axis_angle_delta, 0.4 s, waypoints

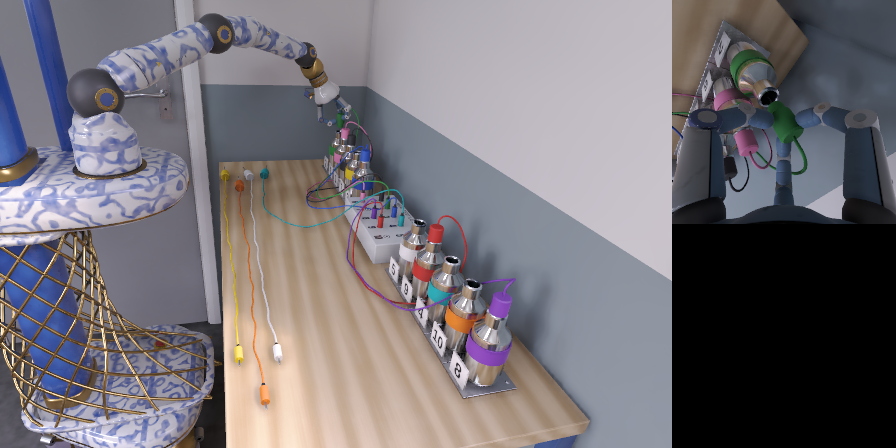R 727 359 183, 54 5 -84, 84 9 54, 26, tips 0 -21 130, 19 12 131, -17 9 131. Base. Camera 319 -1066 559, 25 85 -47, 97 -25 6

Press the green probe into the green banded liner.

position: 0.2 0.1 -3.2; rotation: -0.62 -0.75 -0.24 0.1; gripper: 0.9; thumb: 0.0 2.0 -1.1; index: -2.8 -1.7 -2.5; middle: 2.7 -1.5 -2.5
base: 0.0 0.0 0.0
